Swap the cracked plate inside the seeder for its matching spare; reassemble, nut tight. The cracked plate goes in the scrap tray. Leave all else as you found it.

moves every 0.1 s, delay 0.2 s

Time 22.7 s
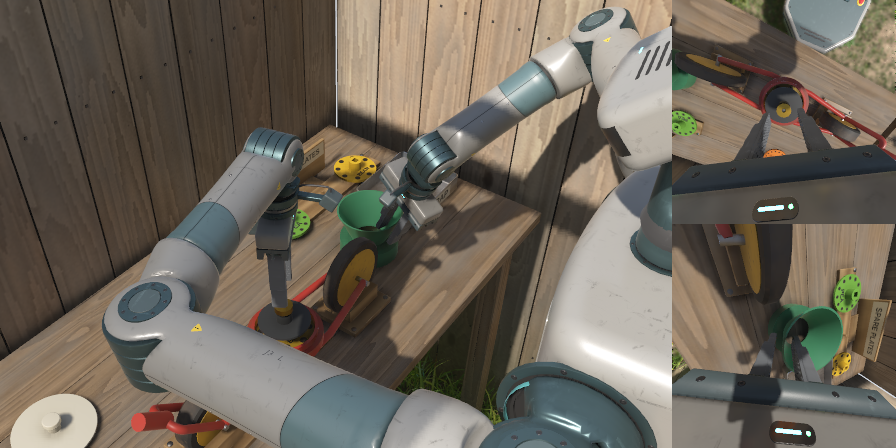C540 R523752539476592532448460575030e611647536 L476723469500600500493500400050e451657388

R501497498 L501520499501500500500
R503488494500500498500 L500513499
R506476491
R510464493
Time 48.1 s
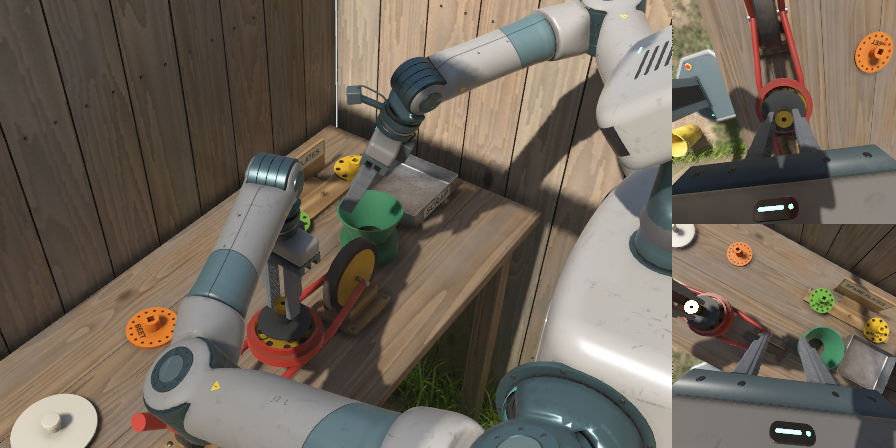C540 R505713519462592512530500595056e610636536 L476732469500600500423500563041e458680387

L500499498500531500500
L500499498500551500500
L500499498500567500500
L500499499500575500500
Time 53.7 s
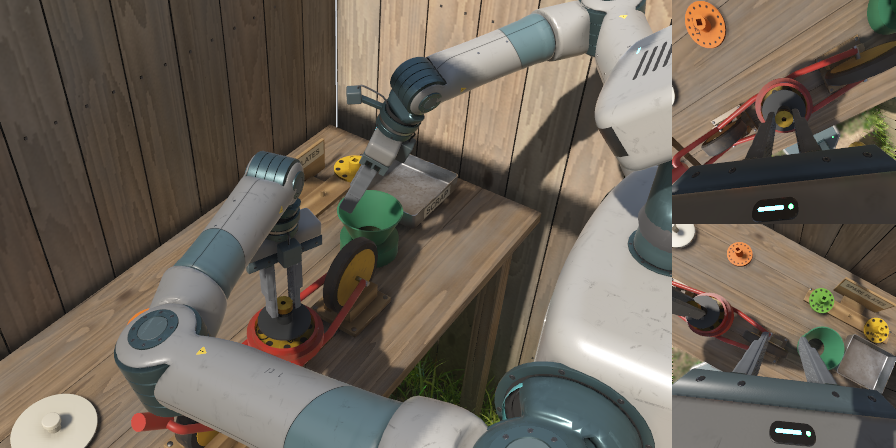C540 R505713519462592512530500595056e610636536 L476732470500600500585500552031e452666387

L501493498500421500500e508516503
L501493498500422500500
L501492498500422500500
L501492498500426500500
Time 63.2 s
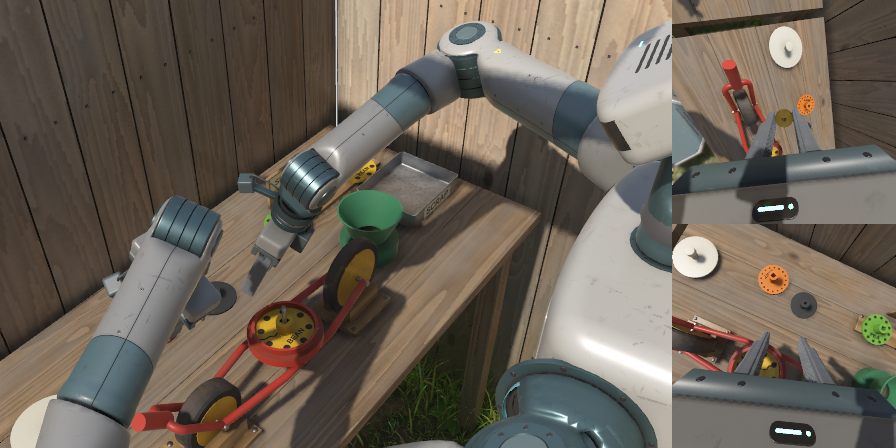C540 R464731486462591515536500593056e555647526 L435706438471591530434458563031e435667338

R535493463
R527506471500497499500e496507498
R518512480e496509498
R511511488
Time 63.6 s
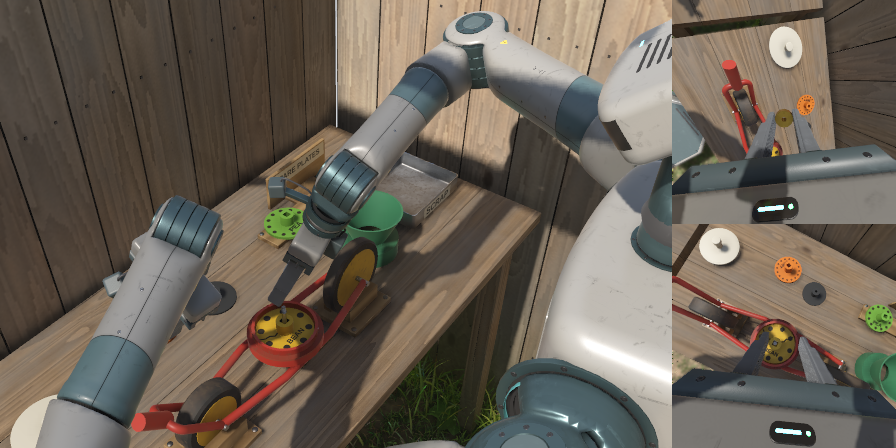C540 R477724472461591513532500595056e556644527 L435706438471591530434458563031e435667338

hold
hold
hold
hold
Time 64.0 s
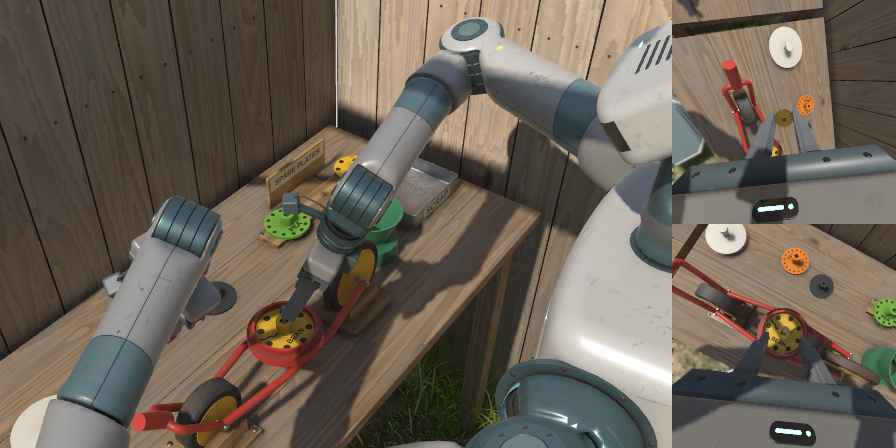C540 R481727468462591513531500595056e555646526 L435706438471591530434458563031e435667338

hold
R496509501
R492519502500499500500
R489528503
R488531503
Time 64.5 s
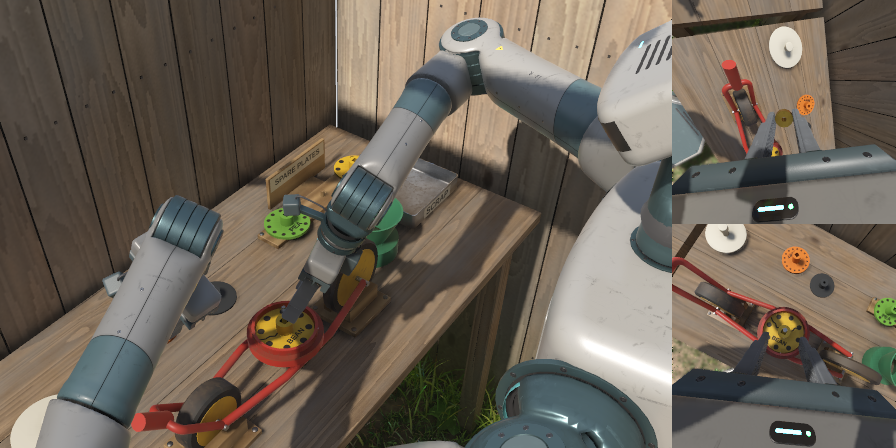C540 R481728468462592513531500595056e555647526 L435706438471591530434458563031e435667338

R489528503e495515496
R491523502
R493518502
R495515502
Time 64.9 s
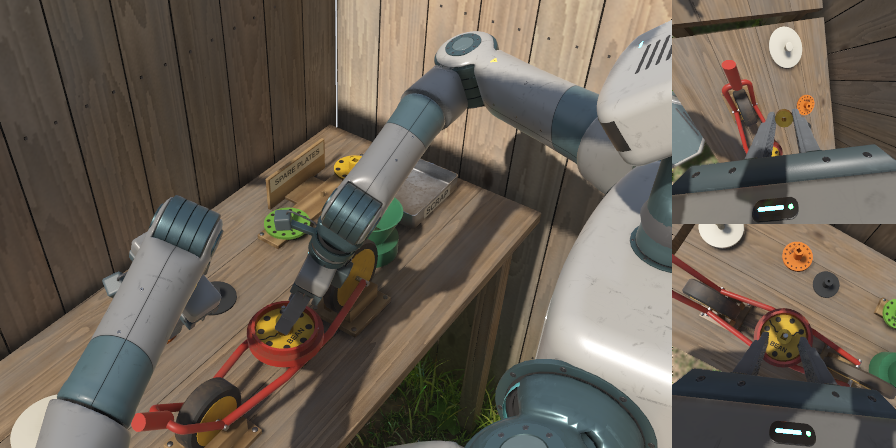C540 R477737469462592512530500595056e554652525 L435706438471591530434458563031e435667338

R497510501
hold
hold
hold
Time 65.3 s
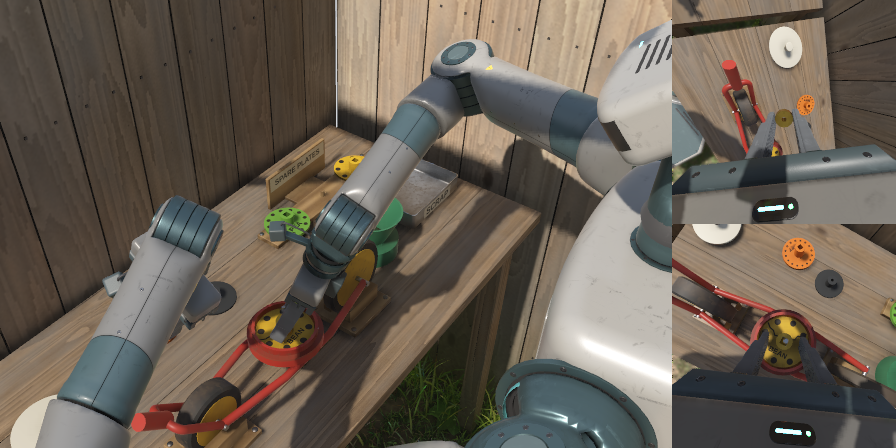C540 R475742470462592512530500595056e553655524 L435706438471591530434458563031e435667338

R500499499500500500460
R500499499500500500460
R500499499500500500460
R501499499500500500490
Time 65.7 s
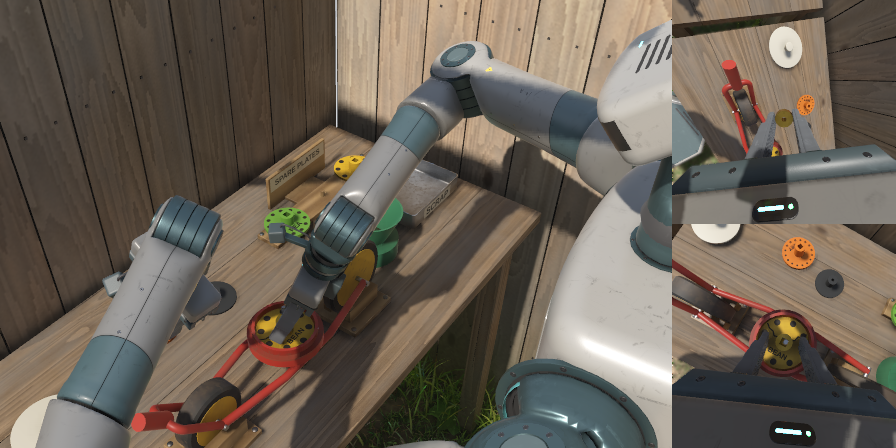C540 R475743470462592512530500595051e553655523 L435706438471591530434458563031e435667338

R501499499500500500490
R501499499500500500490
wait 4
R501487499
R501475499
R500463499
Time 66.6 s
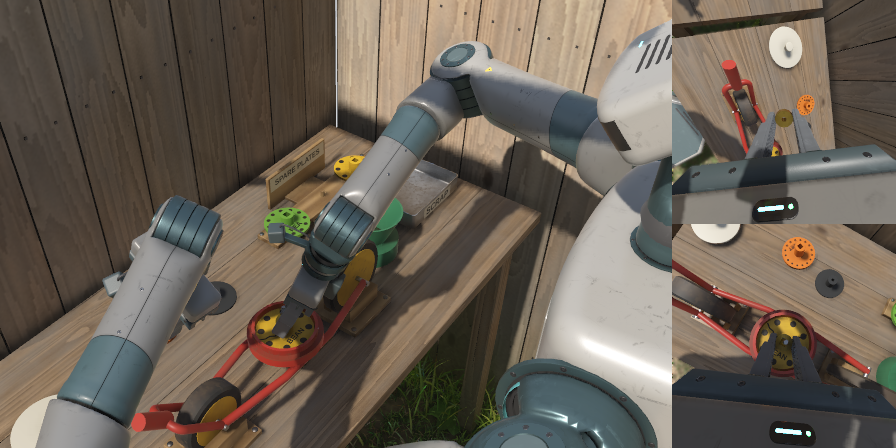C540 R475743470462592512530500595028e552655523 L435706438471591530434458563031e435667338

R501458499e501474504
R502456502500501500500e503472505
R505456507500503500500e505470505
R510457518500505500500e516470510
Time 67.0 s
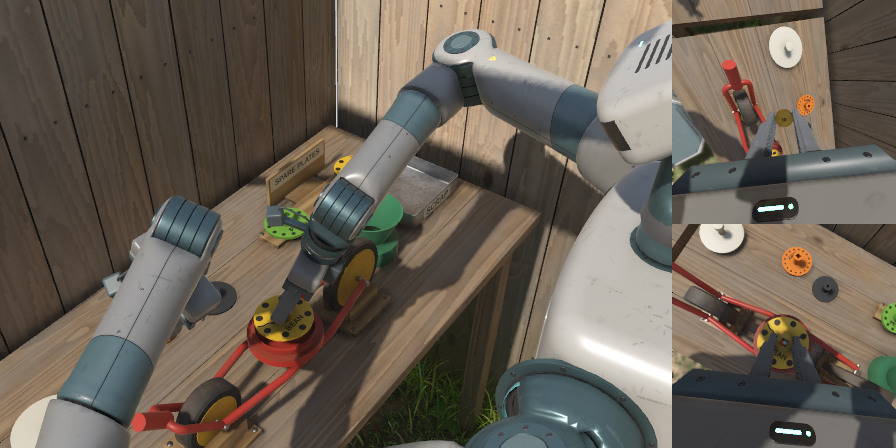C540 R475733469462592512530500595028e553651524 L435706438471591530434458563031e435667338

R515459529500508500500
R522465544500510500500
R528473555500512500500
R533483563500512500500e559488520
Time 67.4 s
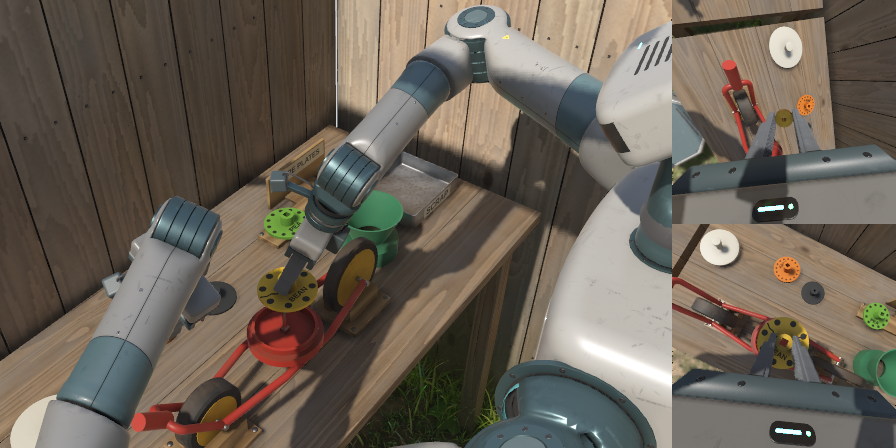C540 R477720475462592514535500594028e557641527 L435706438471591530434458563031e435667338

R534490567500513500500
R535495568500513500500
R535500568500513500500
R535503568501513500500e556503509
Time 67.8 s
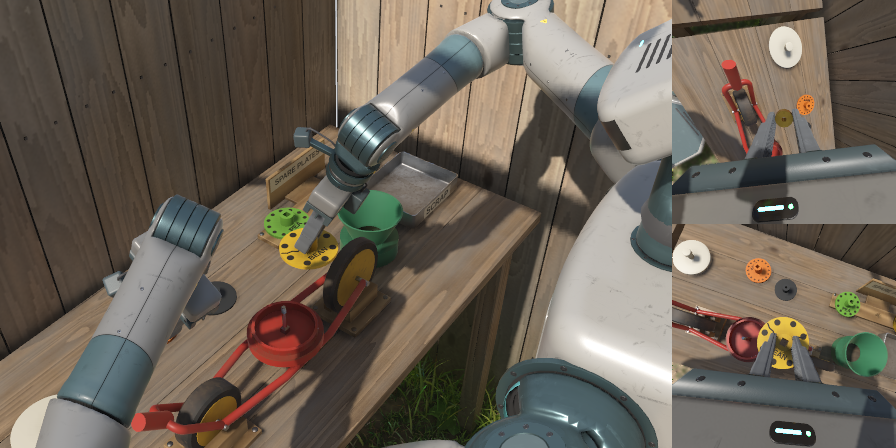C540 R485715491464592518545501589028e573637533 L435706438471591530434458563031e435667338

R535506568501513500500e553503506
R535508568501513500500e549502504
R535509568500513500500e546503501
R535511567500513500500e543504500
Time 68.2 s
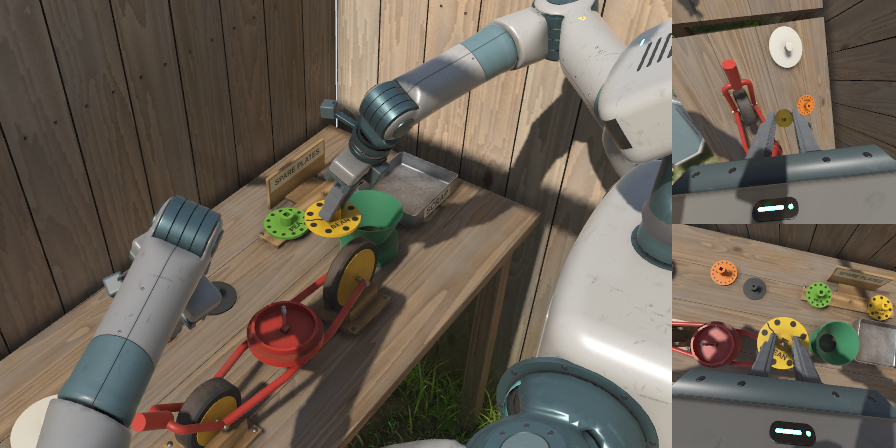C540 R495716512467592522557501582028e592637536 L435706438471591530434458563031e435667338

R535512566500513500500e539504499
R534514566501513500500
R534516566501512500500
R534517566501512500500
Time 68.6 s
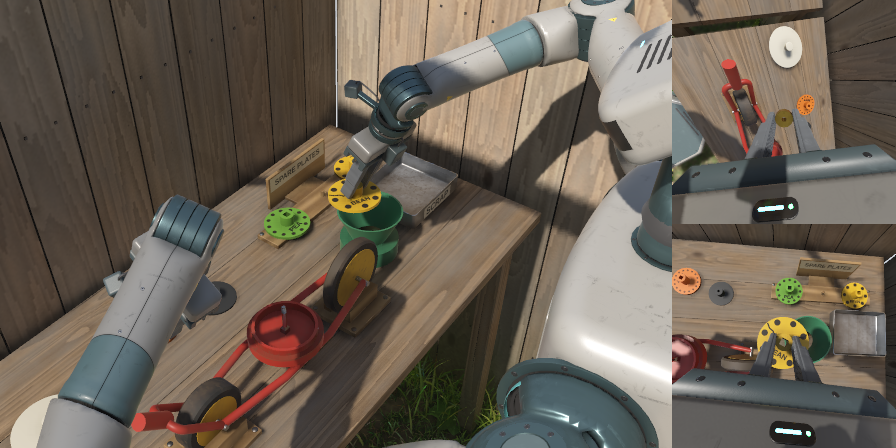C540 R507720536471592527569501573028e606638537 L435706438471591530434458563031e435667338

R534519565501513500500
R534520564501513500500e514504498
R534523564501513500500
R533525563501513500500
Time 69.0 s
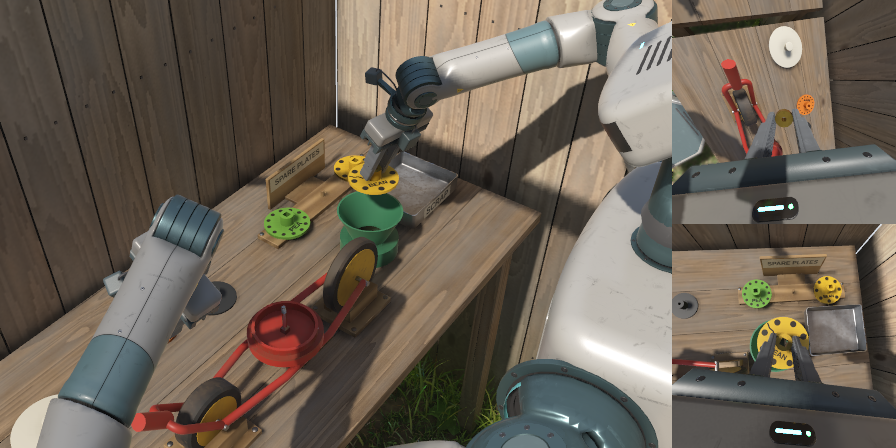C540 R517726556475592530578501563028e616641536 L435706438471591530434458563031e435667338

R533527562501513500500
R532531560501513500500
R530535558501513500500
R528543552501513500500
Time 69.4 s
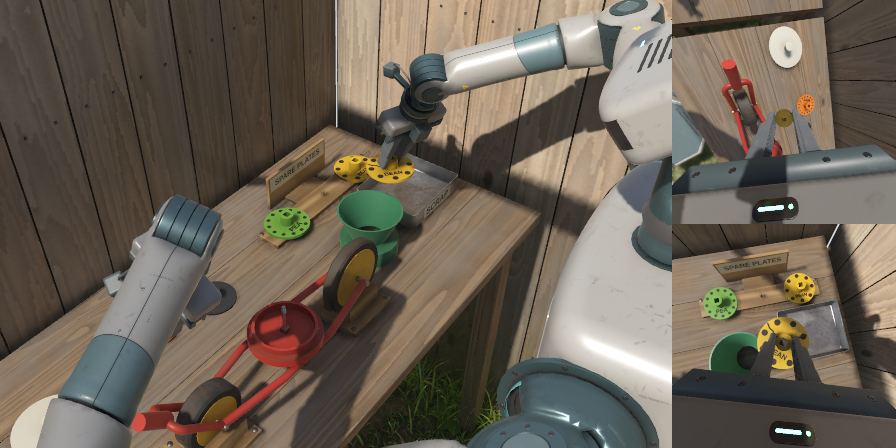C540 R527734576479592534585501552028e620642535 L435706438471591530434458563031e435667338

R524549544501512500500
R518552531501510500500e473521502
R511552519
R506547509501504500500
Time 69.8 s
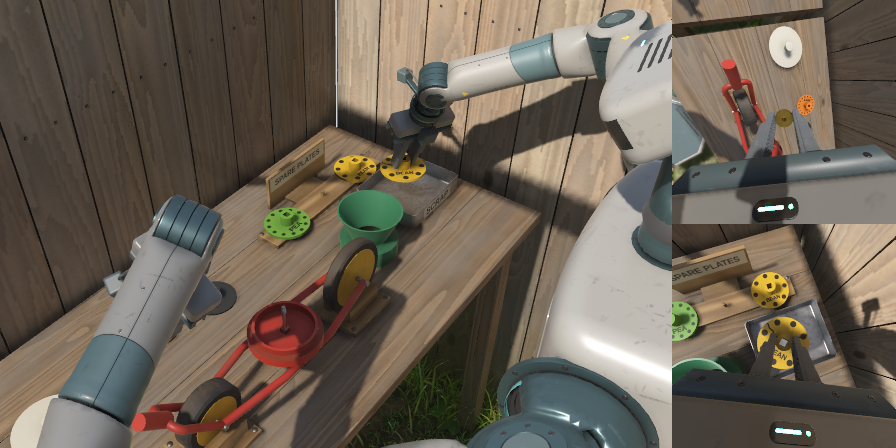C540 R535747592484592536592500540028e617647535 L435706438471591530434458563031e435667338

R502541503
R502532500
R500523498
R501513498
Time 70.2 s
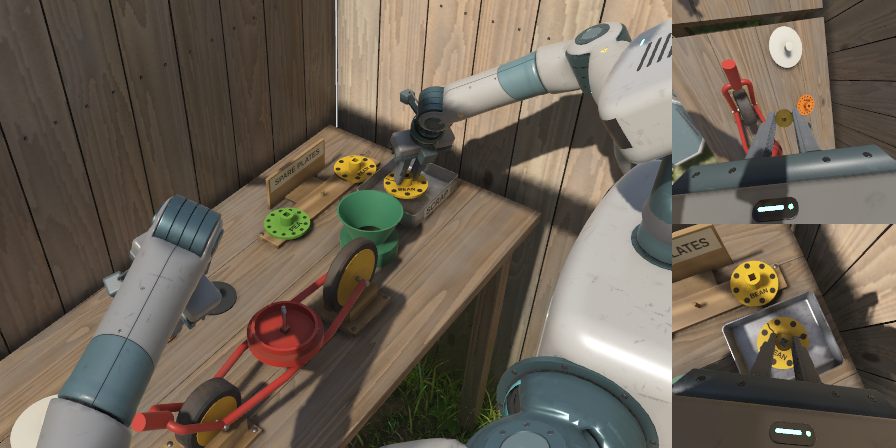C540 R537762596486592537593500536028e610653535 L435706438471591530434458563031e435667338

hold
hold
hold
R500500498500500500522
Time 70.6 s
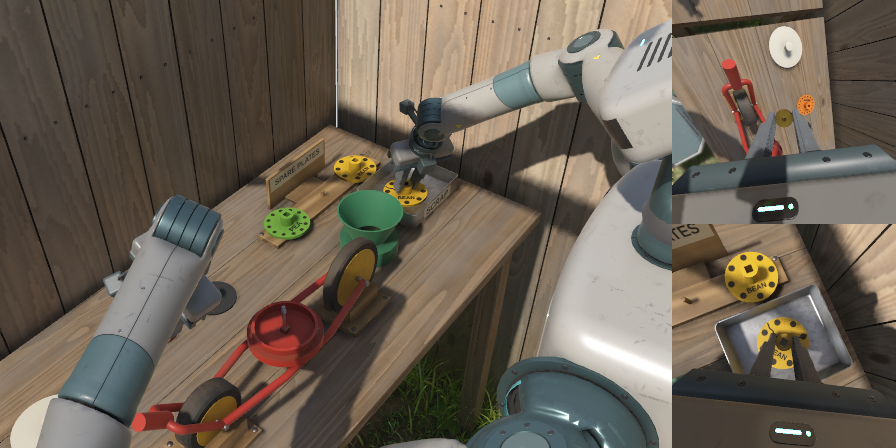C540 R537767596486592538593500536028e608656535 L435706438471591530434458563031e435667338

hold
hold
hold
R501496497
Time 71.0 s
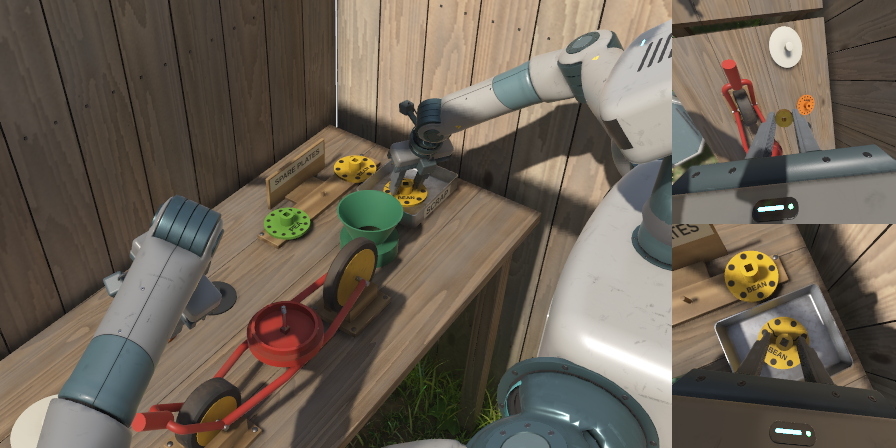C540 R537767596486592537593500536050e608656535 L435706438471591530434458563031e435667338

R502486494
R503476491
R499469493501499501500
R492468498503498501503
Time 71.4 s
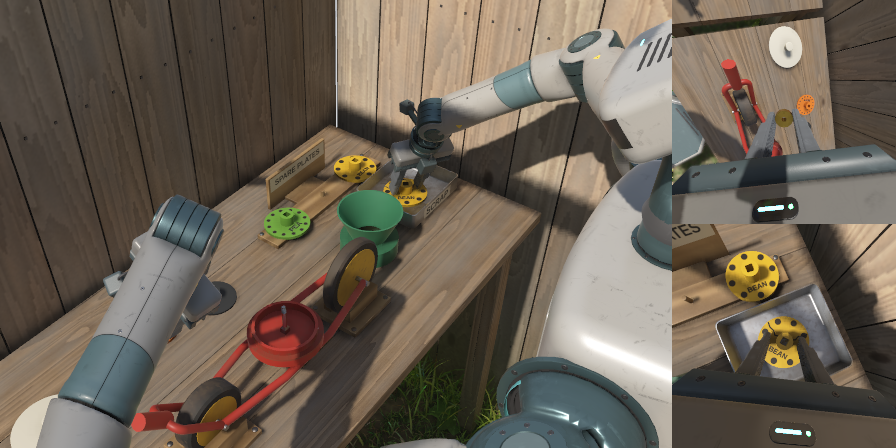C540 R537767596486592537593500536050e608656535 L435706438471591530434458563031e435667338

R478471510505497502500
R463474521507496503500e474496502
R451478532509495504500
R445482536510495504500
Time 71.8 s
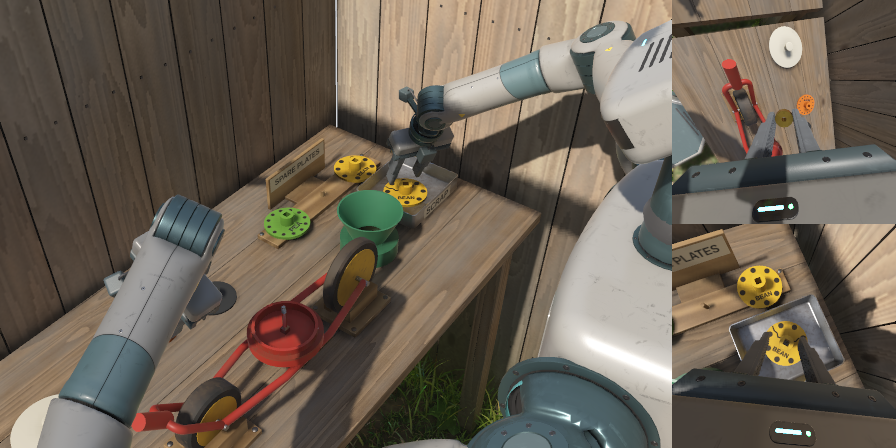C540 R534757596484590540593500537053e612652535 L435706438471591530434458563031e435667338

R446486536510495504500
R453489532509496504503
R468492522
R482495512504498502500
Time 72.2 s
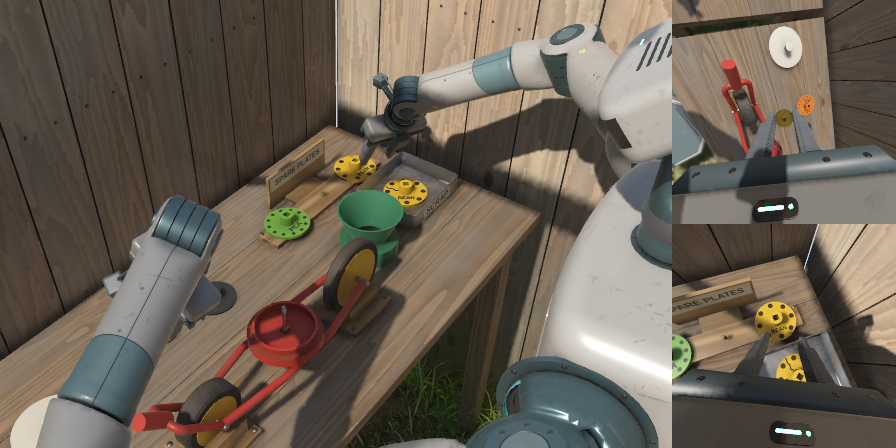C540 R520752605479586546591500542053e600653536 L435706438471591530434458563031e435667338

hold
hold
hold
hold
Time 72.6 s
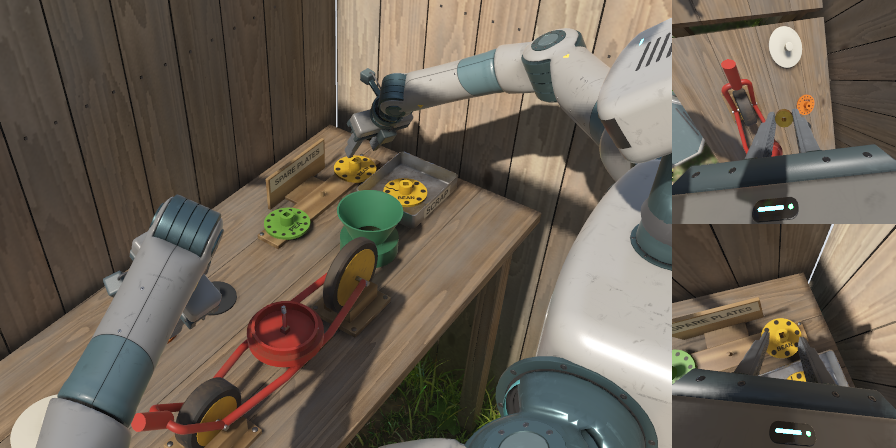C540 R512751611475583550590500544056e592656535 L435706438471591530434458563031e435667338

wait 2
R500500498500505500500
R498502498500511500500
R496504497500517500500
R495505497500521500500
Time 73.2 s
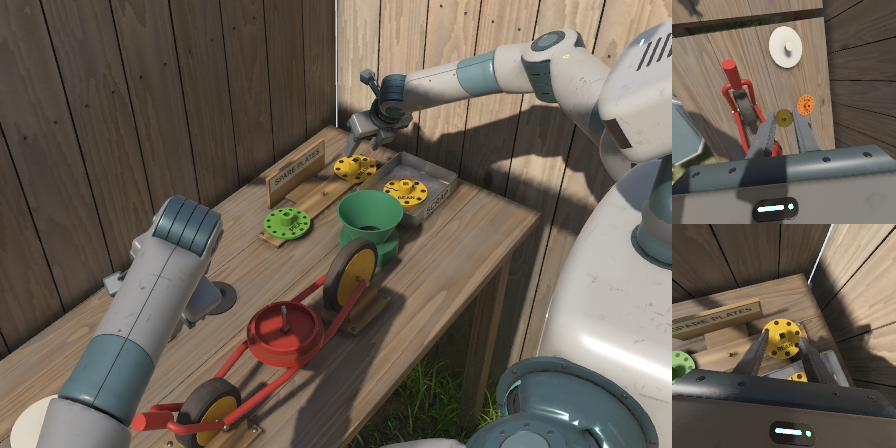C540 R512751611476583550590500543056e592656535 L435706438471591530434458563031e435667338

R496506498501523500500
R496508498501523500500
R497513503501519500500
R497517506500513500500
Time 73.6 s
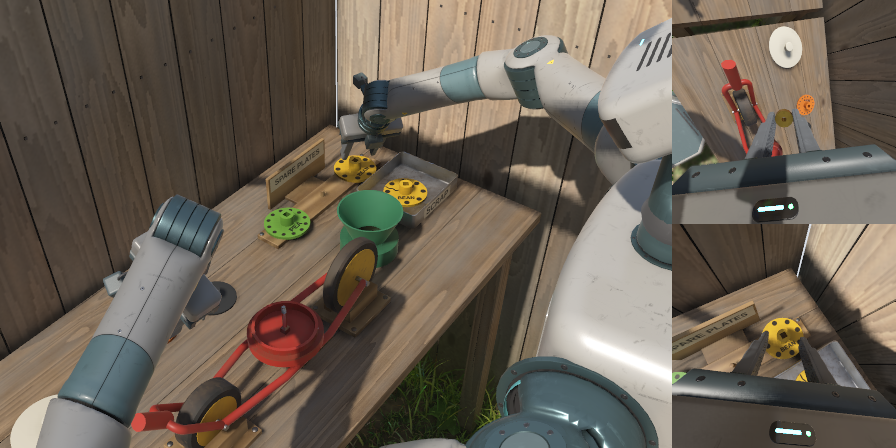C540 R511753611485583554597500526056e585658533 L435706438471591530434458563031e435667338

R498520510
R499520511
R499518511
R500515509501501500500
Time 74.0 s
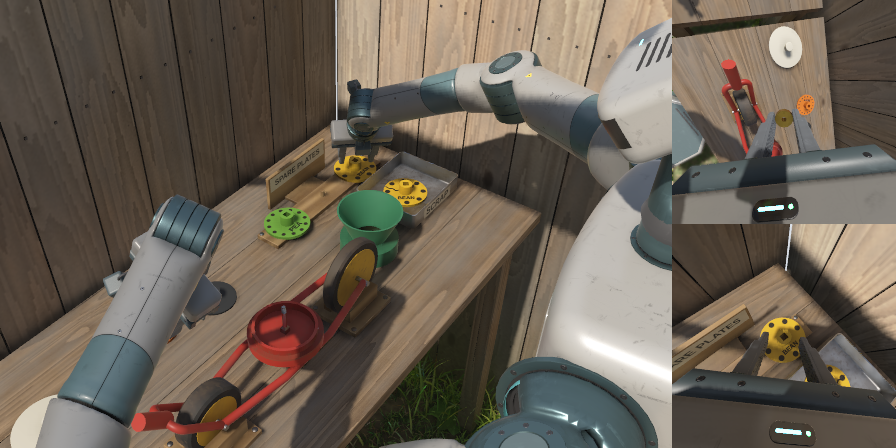C540 R509759614495583555600500509056e575663530 L435706438471591530434458563031e435667338

R500510506
hold
hold
hold
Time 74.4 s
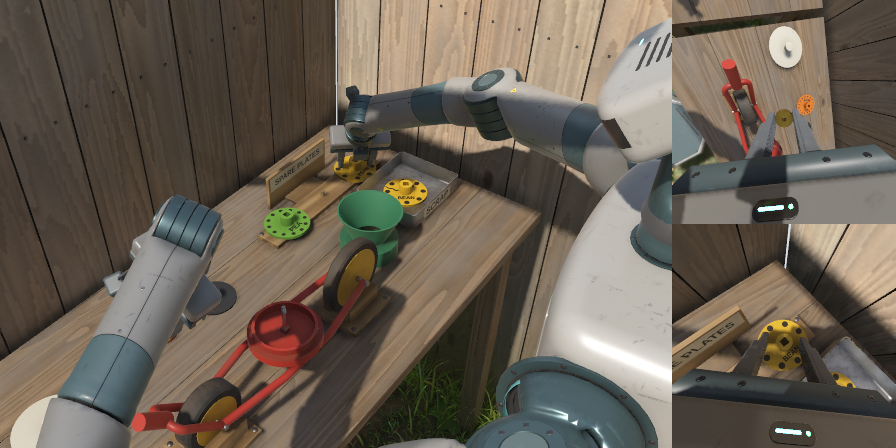C540 R509764617496583556600500508056e568669527 L435706438471591530434458563031e435667338

hold
R501497498500500500460
R501497498500500500460
R501497498500500500461
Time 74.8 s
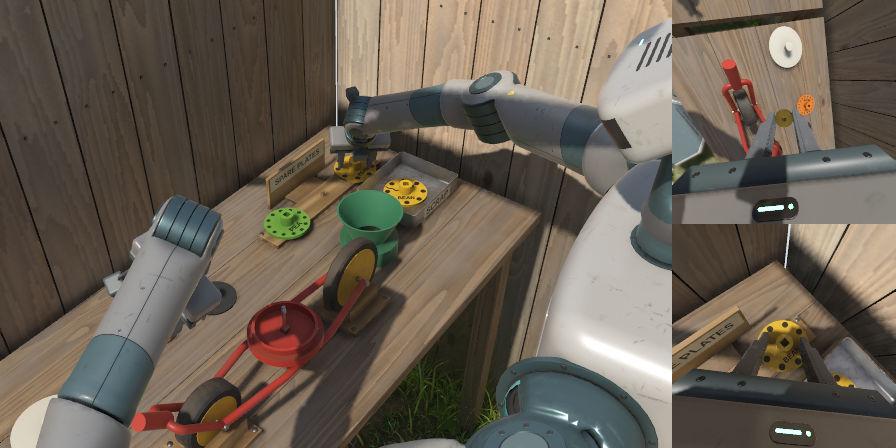C540 R509765617495583556600500508056e567670526 L435706438471591530434458563031e435667338

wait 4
R501497497
R501496496
hold
hold
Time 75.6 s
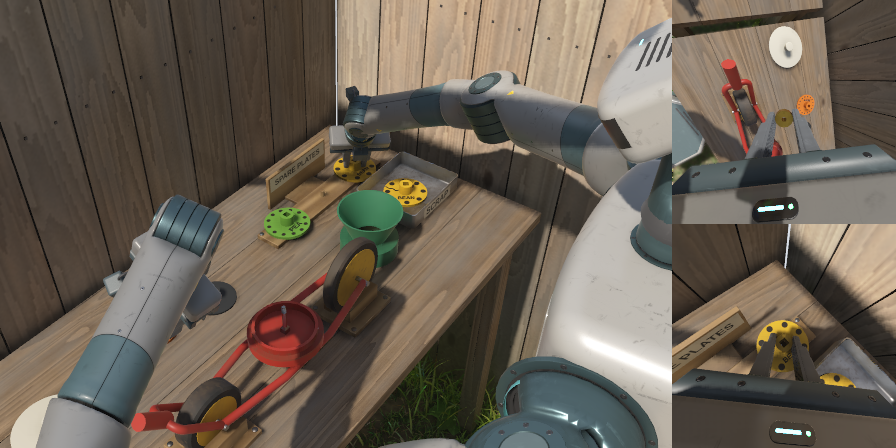C540 R509765617496583556600500508029e567670526 L435706438471591530434458563031e435667338

R501497497
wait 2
R501485497
R500472495500499500500
R498462487500496500500e521470516
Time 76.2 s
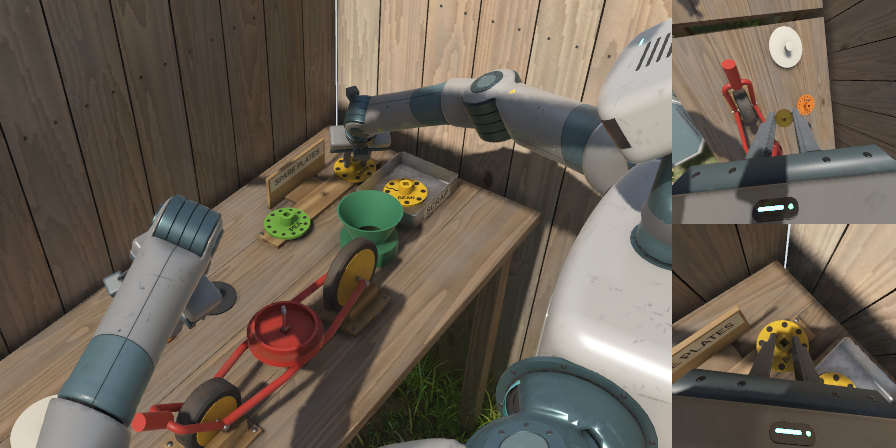C540 R509764617496583556600500508029e568669526 L435706438471591530434458563031e435667338

R496460475500491500500e533464518
R491459459500486500500
R488460445500482500500
R485462435500479500500
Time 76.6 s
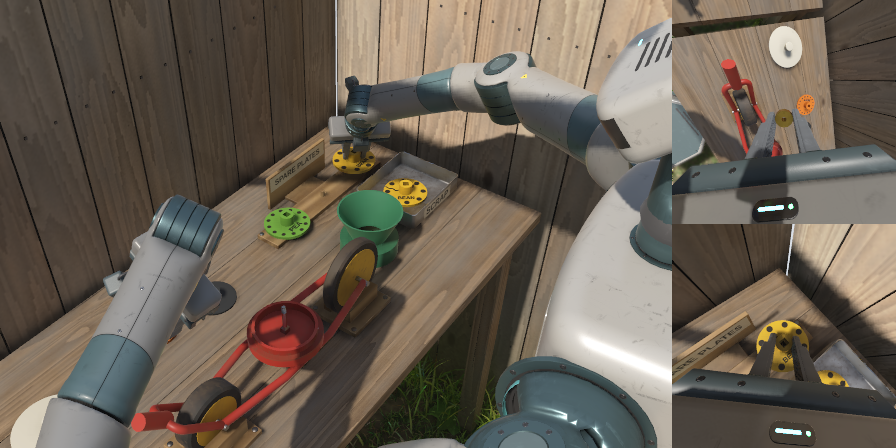C540 R508756615494583556599500511029e574662530 L435706439471591530434458563031e435667338

R484464430500478500500
R483466427499477500500e532479506
R482468426499477500500e525481504
R481470424499477500500e519483503
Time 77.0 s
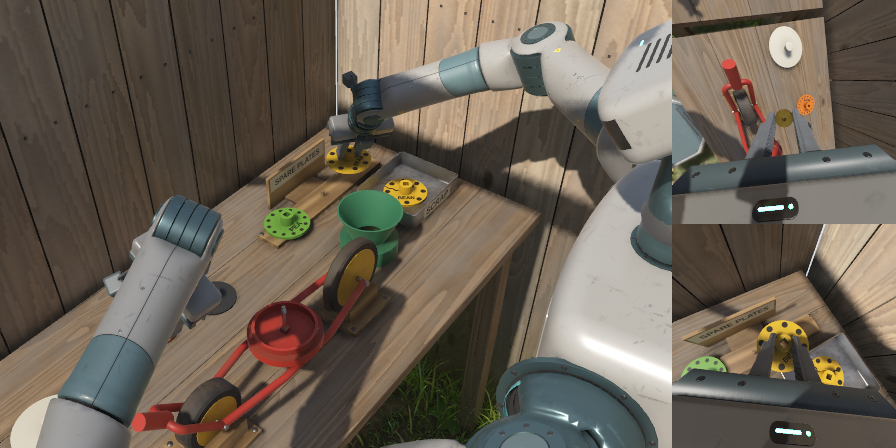C540 R504745598483582554595500530029e588652535 L435706438471591530434458563031e435667338

R481472424500478500500e514486502
R482473423500478500500e511487502
R482474423500477500500 Le500501502
R482475423499477499500
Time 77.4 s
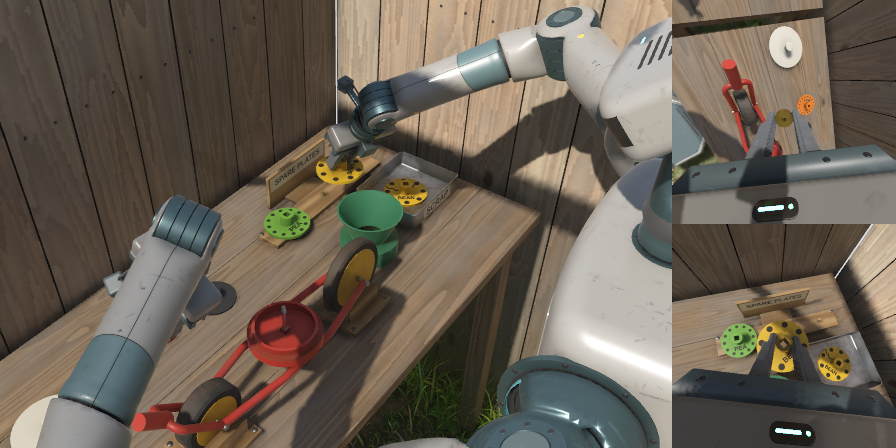C540 R499736579472583549587500549029e597646536 L435706438471591530434458563031e435667338

R482475423499477499500
R482477422499477499500
R482478421500477500500
R483479421500478500500
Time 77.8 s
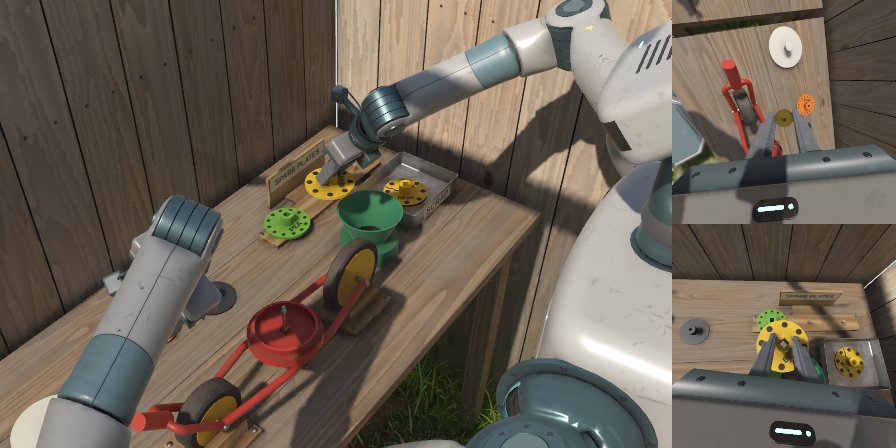C540 R493728553461583540571500570029e599642537 L435706438471591530434458563031e435667338

R483480421500478500500e481494499
R483481421500478500500e478493499
R483483420500477500500e472491498
R483485420499477500500e470494497
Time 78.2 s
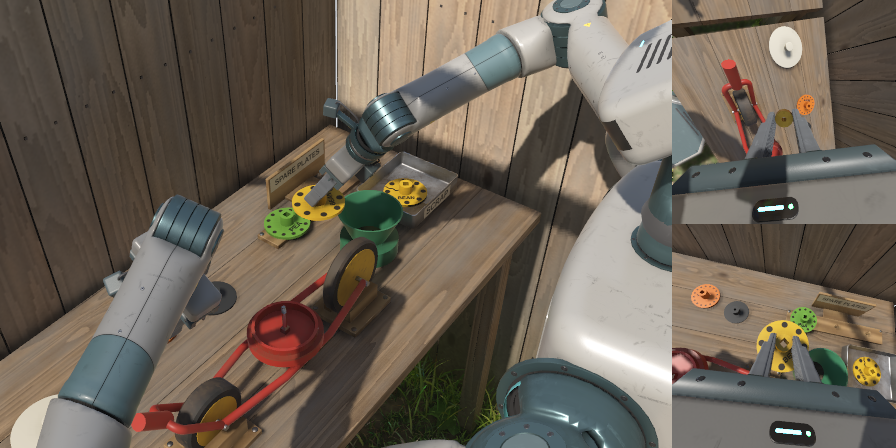C540 R487722530453583530553500585029e596640537 L435706438471591530434458563031e435667338

R483487419499477500500e466495496
R484490419499478500500e461498494
R484494419500478500500e458498493
R485501421500478500500e457503491
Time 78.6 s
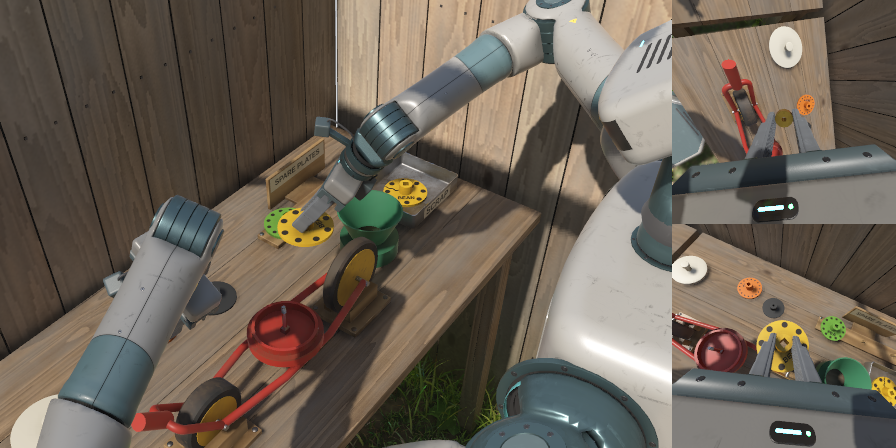C540 R482717506447583518531500595029e588638536 L435706438471591530434458563031e435667338

R486508426500478500500e457507490
R488518436500480500500e461511490
R491524448499482500500
R495521466499488500500
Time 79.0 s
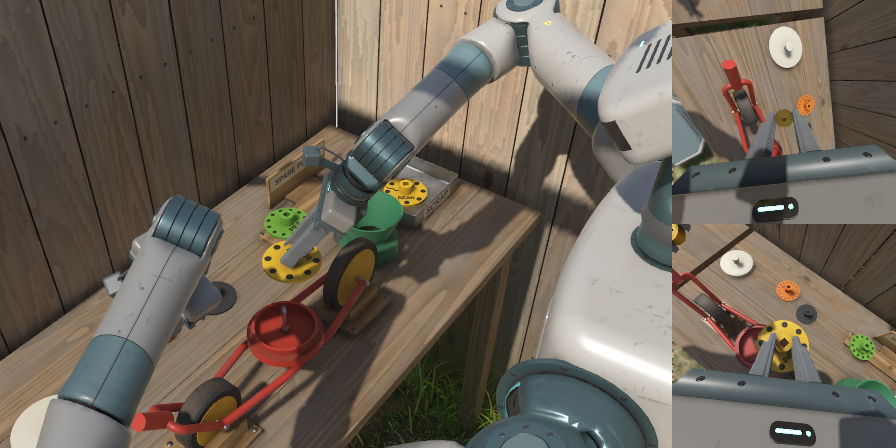C540 R477717482444583505509500600029e575638534 L435706438471591530434458563031e435667338

R498513481
R500505492500497501500
hold
L501499499
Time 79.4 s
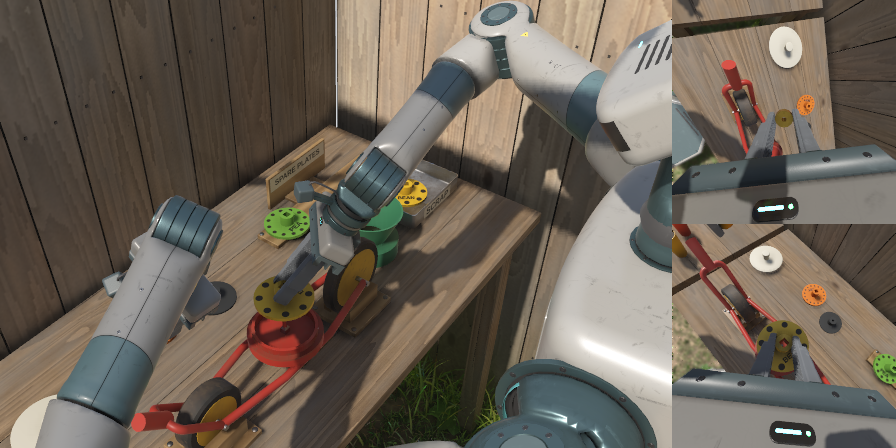C540 R474723469444583496494500600029e567642531 L435706438471591530434458563031e435667338

hold
hold
R500504500
R500510500
R500519500
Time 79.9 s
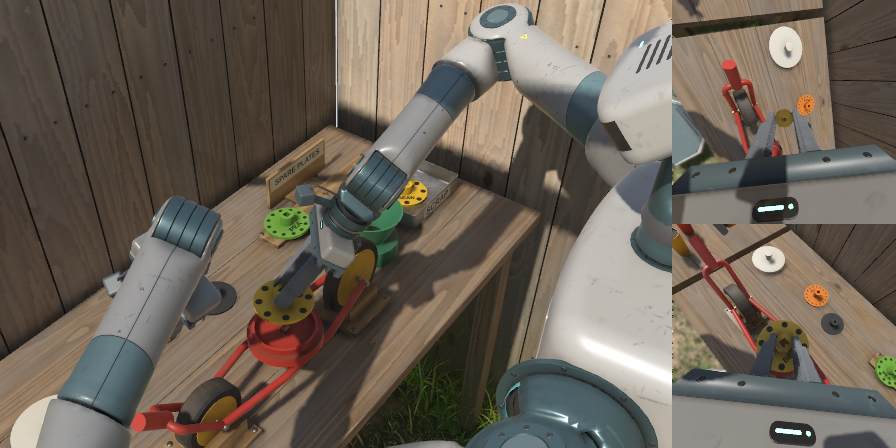C540 R474724469444583496492500600029e567643531 L435706438471591530434458563031e435667338

R500524500
R501528499e497520497
R501529499e496520496
R501526499e497517497
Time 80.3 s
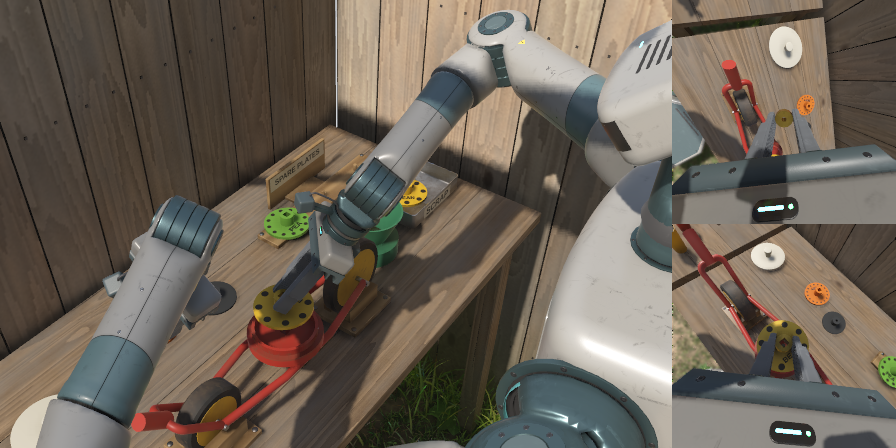C540 R474729469444583496492500600029e567646531 L435706438471591530434458563031e435667338

R501521499e497514497
R501516499e497511497
R501513499
R501512499
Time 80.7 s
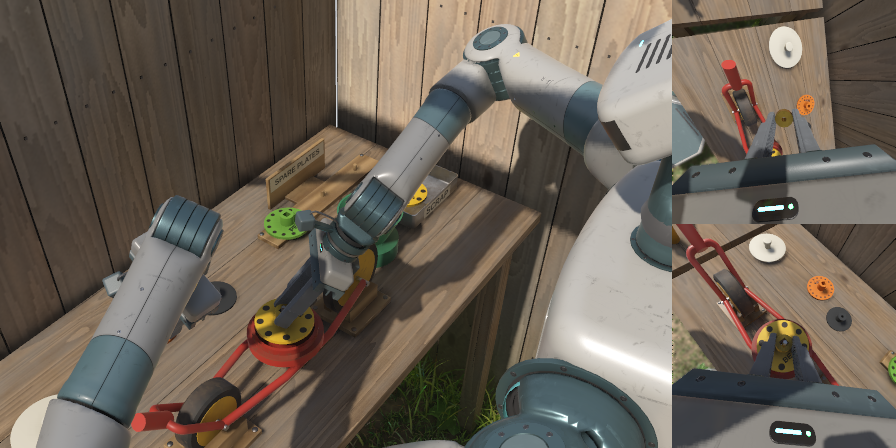C540 R474736469444583496492500600029e566652530 L435706438471591530434458563031e435667338

R501511499
R501508499
hold
hold
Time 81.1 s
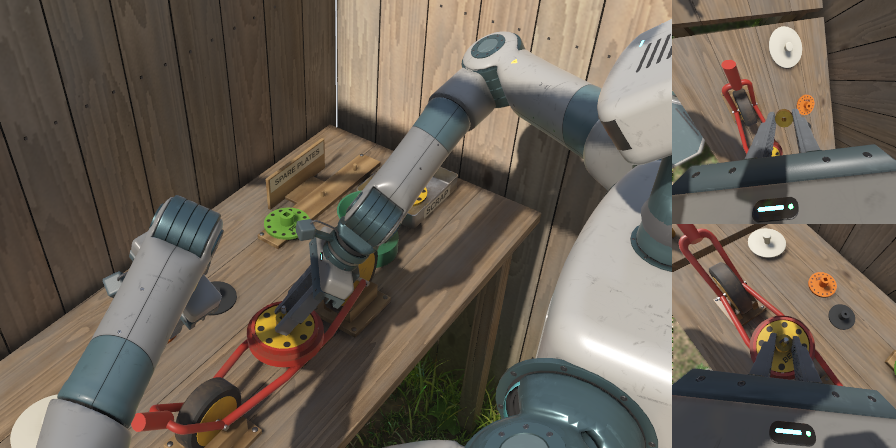C540 R474741469444583496493500600029e566655529 L435706438471591530434458563031e435667338

R501500499
hold
hold
hold
hold
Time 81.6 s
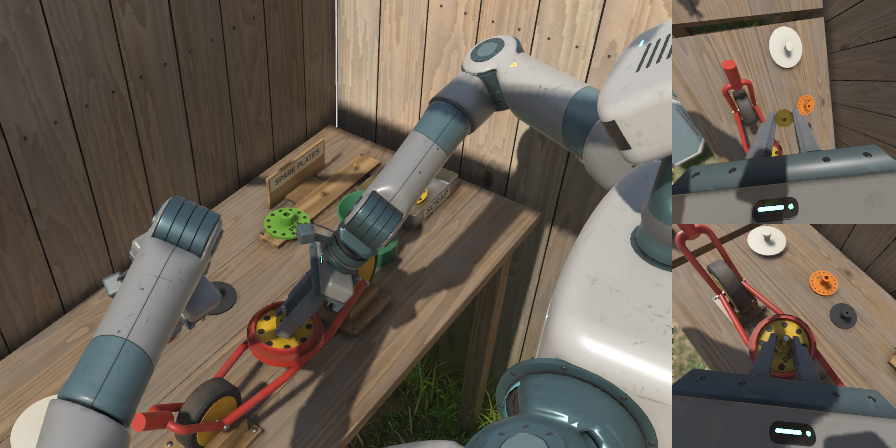C540 R474743469444583496492500600029e566656529 L435706438471591530434458563031e435667338

R501500500
R501501500
hold
hold
R501499499
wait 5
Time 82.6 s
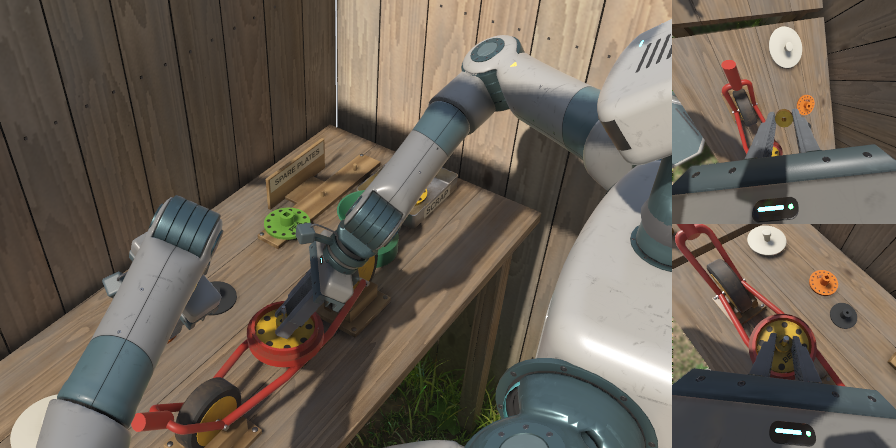C540 R474743469444583496492500600029e566656529 L435706438471591530434458563031e435667338

hold
hold
hold
R501499499500500500521
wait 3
R503494500
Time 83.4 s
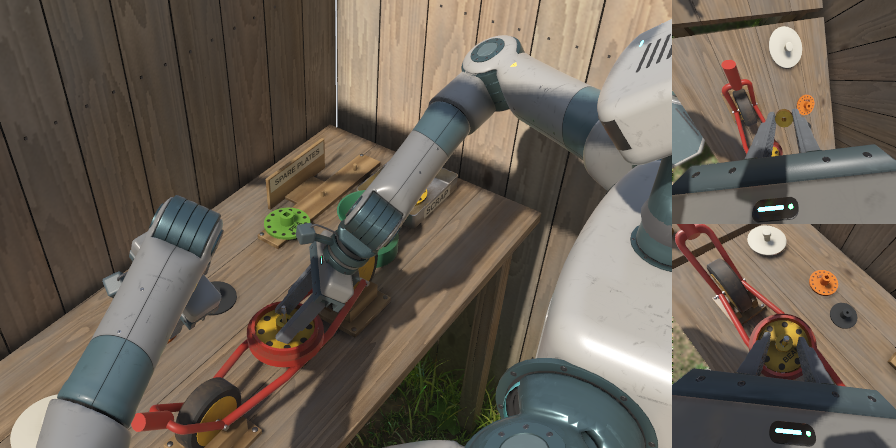C540 R474743469444583496492500600050e566656529 L435706438471591530434458563031e435667338

R510485501
R515473503500502500500
R517461505500505499500e512477507
R513454509500508498500e509470507
R504455516500509498500e505468505
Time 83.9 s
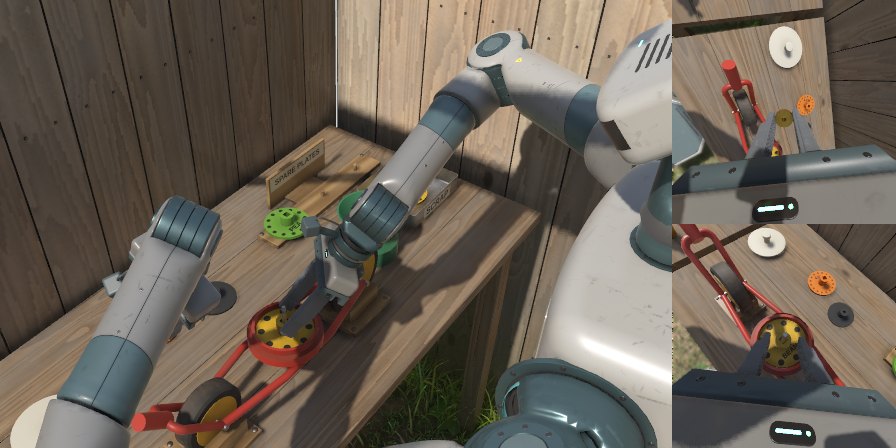C540 R477738470444583496493500600050e569654530 L435706438471591530434458563031e435667338

R493463524500510498503e501471503
R480476533500511498500e496477501
R470491540500512497500
R462505544499513497500
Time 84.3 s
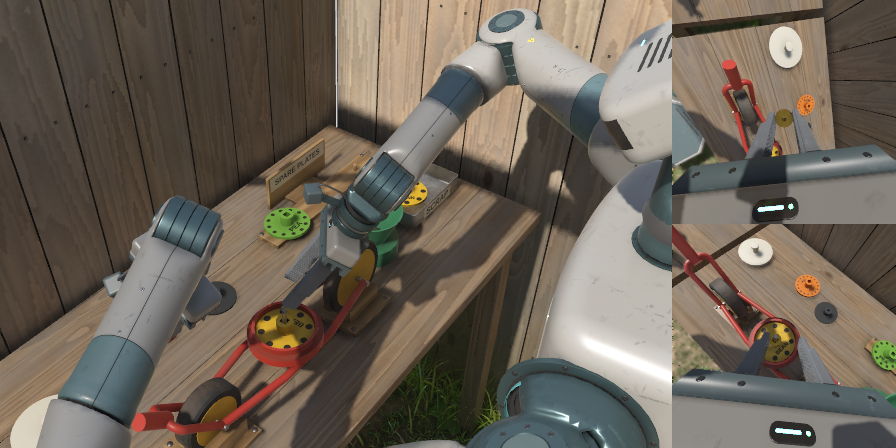C540 R478726475445584501503500600053e571646532 L435706438471591530434458563031e435667338

R458517546499514497500e475506491
R456526545499515498500e471511489
R456533544500515498500
R457537541500515498500
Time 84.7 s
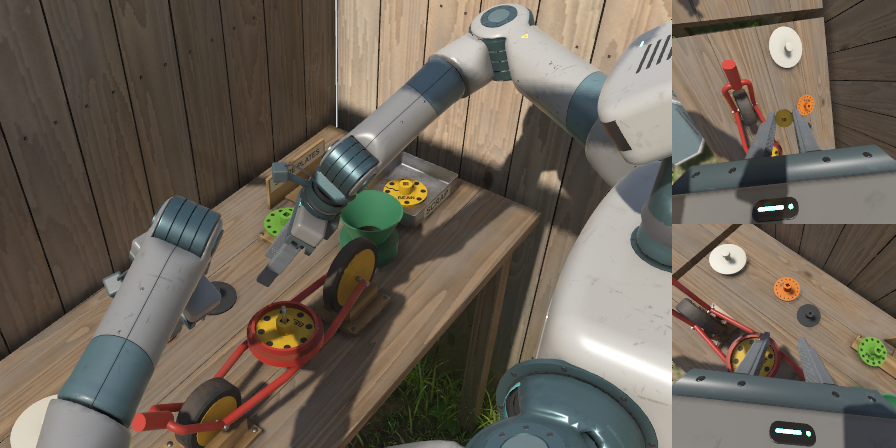C540 R466727489449586507516501599053e567643531 L435706438471591530434458563031e435667338

R458542539500515497503
R460545537500515497500
R465547533501514498500e461529476
R472547526501513498500
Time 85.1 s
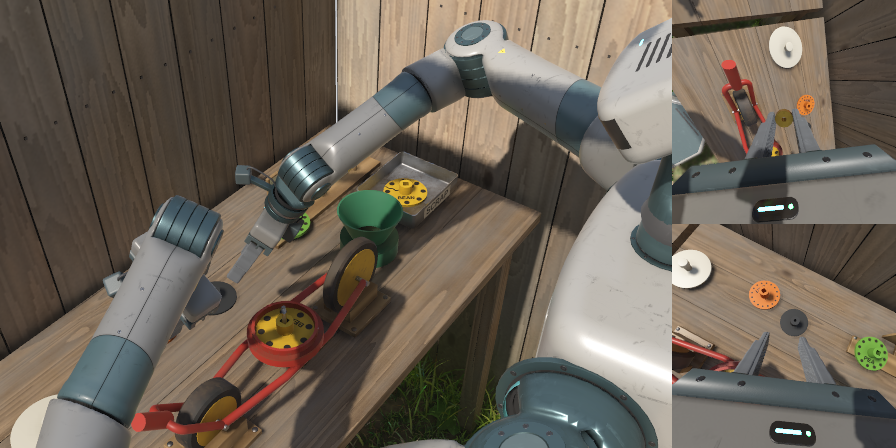C540 R454737500453587513530501595054e557648527 L435706438471591530434458563031e435667338

R481540518501510499500
R490526510
hold
hold
